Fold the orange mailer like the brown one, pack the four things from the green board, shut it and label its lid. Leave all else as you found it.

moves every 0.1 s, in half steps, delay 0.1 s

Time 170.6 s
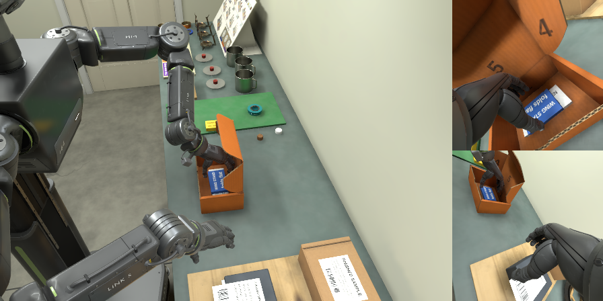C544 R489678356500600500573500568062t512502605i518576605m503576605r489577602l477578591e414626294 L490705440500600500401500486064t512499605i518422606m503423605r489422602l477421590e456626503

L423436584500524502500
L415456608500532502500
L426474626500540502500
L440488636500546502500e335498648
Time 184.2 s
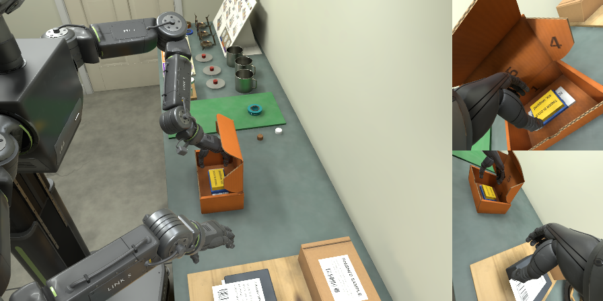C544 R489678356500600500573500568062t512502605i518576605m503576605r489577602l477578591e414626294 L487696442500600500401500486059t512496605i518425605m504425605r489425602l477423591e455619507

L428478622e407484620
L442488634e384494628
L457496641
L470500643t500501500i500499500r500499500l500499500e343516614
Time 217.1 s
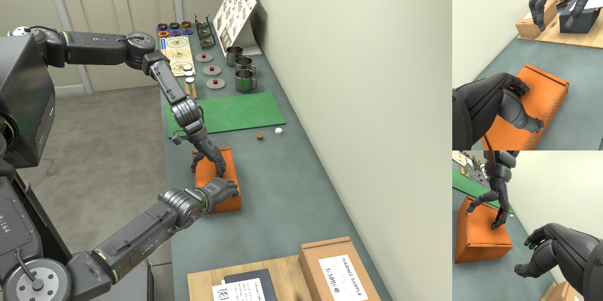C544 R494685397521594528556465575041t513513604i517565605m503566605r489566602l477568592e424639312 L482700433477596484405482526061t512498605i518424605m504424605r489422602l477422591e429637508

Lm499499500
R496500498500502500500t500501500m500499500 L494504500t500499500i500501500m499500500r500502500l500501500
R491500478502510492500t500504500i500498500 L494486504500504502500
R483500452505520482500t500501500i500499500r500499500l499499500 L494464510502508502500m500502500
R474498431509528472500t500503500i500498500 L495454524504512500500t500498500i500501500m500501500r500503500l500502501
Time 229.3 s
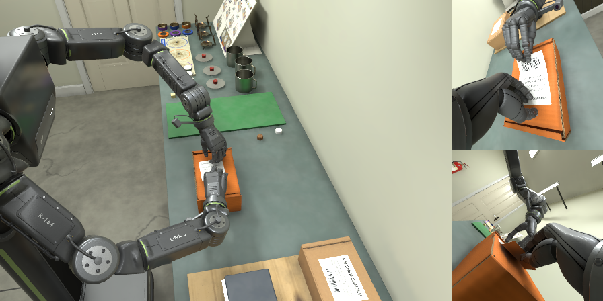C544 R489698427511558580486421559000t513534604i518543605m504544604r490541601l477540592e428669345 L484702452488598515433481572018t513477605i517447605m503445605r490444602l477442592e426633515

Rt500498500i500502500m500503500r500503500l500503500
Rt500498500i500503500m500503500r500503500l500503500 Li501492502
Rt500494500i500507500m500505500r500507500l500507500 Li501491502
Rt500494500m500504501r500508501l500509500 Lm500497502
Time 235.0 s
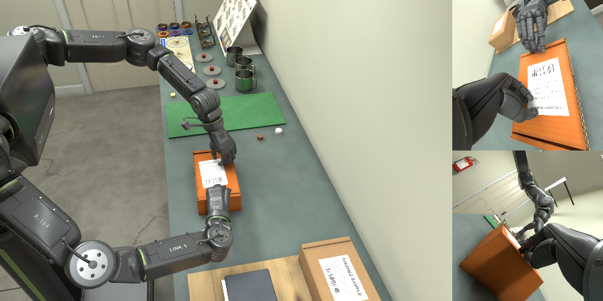C544 R491703415512566574484428567000t513543599i522541605m504539604r490538602l477540592e429666340 L492702447488598515433481572016t513476605i517449604m503447604r490444602l477442592e430634507

L509504406i501492502m500495502
L506504430i501492502
Li501491502m500495502
Li501490502m500494502
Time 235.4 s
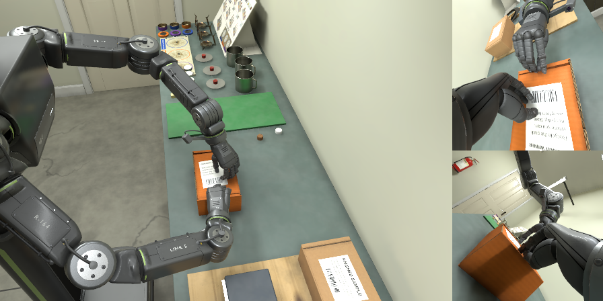C544 R491703415512566574484428567000t513542598i522541605m504539604r490538602l477540592e429666341 L494701433488598515433480572016t513476605i518448604m503447604r490444602l477442592e435634496

hold
Li500490502m500494502
Li500490502
R498504500 L498502498t500503500i500487502m500492502r500498500l500498500
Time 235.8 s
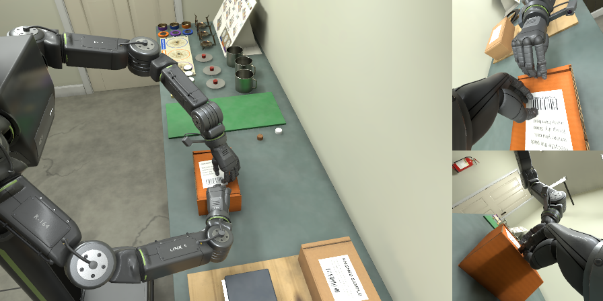C544 R491703415512566574484428567000t513542598i523541605m504539604r490538602l477540592e429666341 L494701431488598515433481572018t513476605i518446605m503445605r490444602l477442592e435634494

R498490496t495492503i500502501m500503501r499503500l499502500 L500478500i500486502m500491502r500497500
R500472488t495488503i500506501m500506501r500505499l499505500 L498452502i501486502m500491502r500498500
R497456482t495483503i500508502m500509501r500512500l499512500 L492432512t500504500i500486500m500492501r500496500l500496500
R495446476500502500500t495486503i501508502m500508501r500509500l500507500e491486466 L479422529500498500500t500503500i500501499m500501499r500498500l500497500e493454546
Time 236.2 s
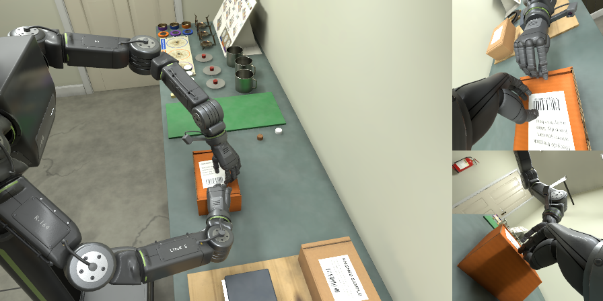C544 R492701414512567574485428568000t513541598i522543606m504539603r490541602l477543592e428666339 L494698431488598515433481572032t513479605i518433607m503436607r490441602l477440592e435633495

R489446474498504500500t495484503i501512503m500513502r500511500l500510500 L462430563498496498500t500505500m500500499r500495500l500495500e478454579
R485450472496506502500t499495502i500506501m500505501r500504500l501504500 L445442596498494498500t500506500i500503499m500499499r500494500l500494500
R483456468494506504500t501493501i499509500m500509500r500507500l500508500 L434454620498494498500
R479462467494508506500t502498501i499504500m500503500r500502500l500503500 L428462632498494498500t500503500i500500499m500499500r500498500l500498500
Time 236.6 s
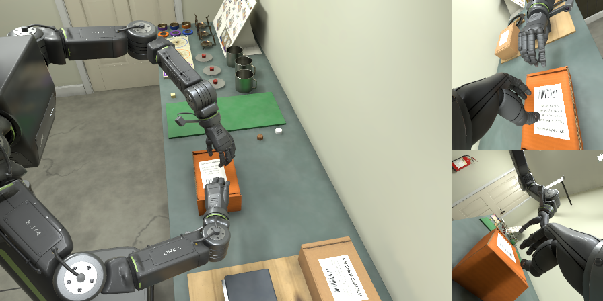C544 R491694410513568572487429569015t508525602i522553608m504551605r490552602l477553592e426663333 L489687440489598514431482571037t513485605i518435605m503435606r490435602l477433592e433626505

R477464463492508506500t502494501i498509500m500507500r500507500l500508500 L426464634498494498500t500504500i500497500m500497500r500497500l500497500
R475466461492510506500t502499501i498501498m500501500r500502500l500502500 L424464634496492498500t500503500i500498501m500498500r500498500l500498500
R473466459492510506500t502495501i498506499m500506500r500507500l500506500 L424464634496492498500t500505500i500495501m500495500r500495500l501497500e395476609
R473466459492510506500t502499500i498500498m500502500r500502500l500501500 L424464634498492498500t500502500i500499500m500498500r500498500l500498500
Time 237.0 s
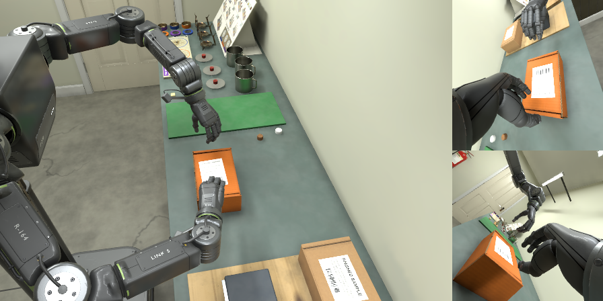C544 R488688404514571569492432572025t510520604i520559607m504557605r490557602l477559592e422659324 L478682461490599512429484568044t513489605i518432606m503432606r490432602l477430592e420623525

R473468461492510506500t501494500i499506499m500507500r500506500l500507500 L424466636498494498500t500505500i500496500m500495500r500495500l500497500
R475468461492510506500t501498500i499500499m500502500r500501500l500502500 L428466628498494498500
R475468461492510506500t501493501i499506500m500507500r500506500l500507500 L445476596
R475466461492510506500t501498501i499502500m500503500r500503500l500502500
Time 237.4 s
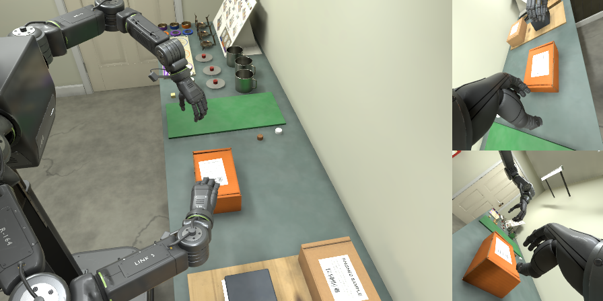C544 R484683398516575565499435576033t512516604i518562606m503562605r490562602l477564592e418654315 L467676481492599510426487566053t512493605i518428606m503428606r490427602l477427592e402620541

R475466459492510506500t501493501i499507500m500507500r500508500l500507500 L485494522500498502500
R477468457492510506500t500499500i500502500m500501500r500502500l500501500
R477468457492510506500t500494500i500506500m500506500r500506500l500506500
R477468461492508506500t500494500i500505500m500505500r500505500l500505499
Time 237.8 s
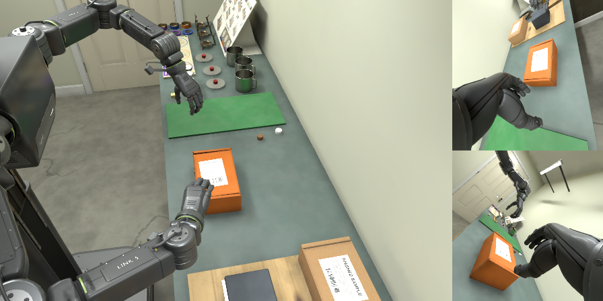C544 R480678391517578560505438578044t513511605i518568606m503568605r490568602l477570592e413647308 L465675485491599510425486565054t512494605i518428606m503427606r490427602l477427592e395619544

R481476473494506504500m500505500
Rt500497500
hold
R496498498
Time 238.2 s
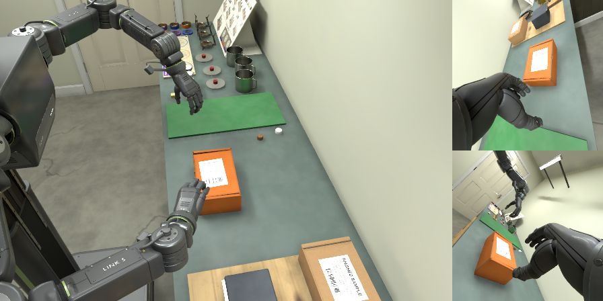C544 R478675387517580557509441580054t512506605i518572606m503573605r489573602l477572592e409641304 L464675486491599510425486565054t512494605i518428606m503427606r490427602l477427592e395619544

hold
hold
hold
hold
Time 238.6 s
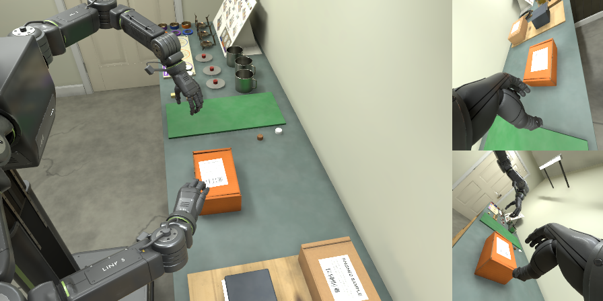C544 R478675387517580557509441580054t512505605i518573606m503573605r489573602l477572592e409641304 L465675486491599510425486565054t512494605i518428606m503427606r490427602l477427592e395619544

hold
L498498502
hold
hold
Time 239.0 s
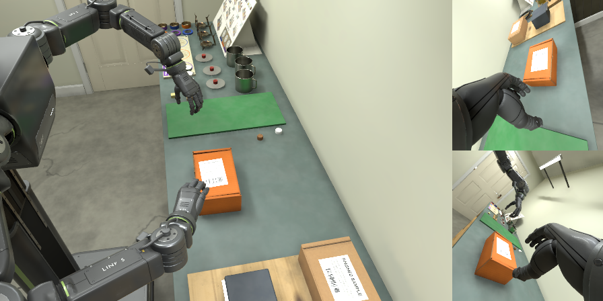C544 R478675387517580557509441580054t512505605i518573606m503573605r489573602l477572592e409641304 L465675486491599510425486565054t512494605i518428606m503427606r490427602l477427592e395619544

hold
hold
hold
hold
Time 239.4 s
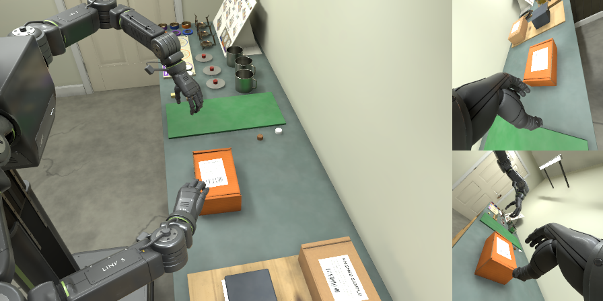C544 R478675387517580557509441580054t512505605i518573606m503573605r489573602l477572592e409641304 L465675486491599510425486565054t512494605i518428606m503427606r490427602l477427592e395619544

done
